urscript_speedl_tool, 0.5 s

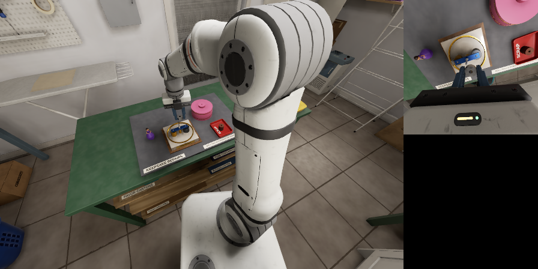R -102 442 462, 1 100 0, 98 -1 21, 26. Camera 603, 0 78 62, 100 0 0

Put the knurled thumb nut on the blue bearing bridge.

speedl(in_tool([0.003, -0.022, 0.027, 0.00, 0.00, -0.11]), a=5)
rq_move(209)
